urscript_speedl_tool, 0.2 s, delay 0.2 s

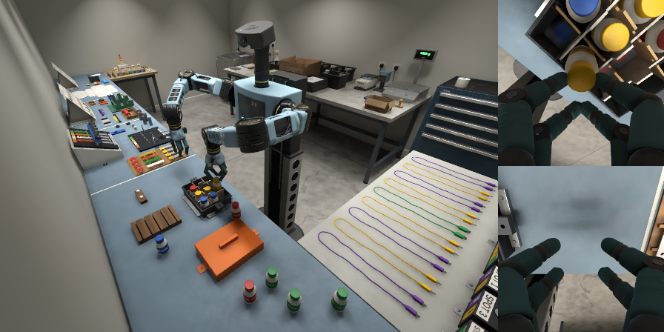R -378 620 1032, 0 100 0, -62 0 78, 41, tips 19 -29 131, 19 29 131, -19 28 131, -19 -28 131. L -168 652 851, 0 100 0, -99 0 12, 23, tips 19 20 130, 19 -19 130, -19 -5 131, -19 6 131. Base. Camera 768, -2 57 82, 100 3 0

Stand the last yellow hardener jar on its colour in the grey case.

speedl(in_tool([0.000, 0.000, 0.000, 0.00, 0.00, 0.00]), a=5) # right
rq_move(162) # right
set_thumb([0.000, 0.000, 0.000]) # right
set_index([0.000, 0.000, 0.000]) # right
set_middle([0.000, 0.000, 0.000]) # right
set_ring([0.000, 0.000, 0.000]) # right
speedl(in_tool([0.001, -0.001, 0.024, 0.00, 0.00, 0.00]), a=5) # left
rq_move(237) # left
set_thumb([0.000, 0.000, 0.000]) # left
set_index([0.000, 0.000, 0.000]) # left
set_middle([0.000, 0.000, 0.000]) # left
set_ring([0.000, 0.000, 0.000]) # left
set_base([0.000, 0.000, 0.00])
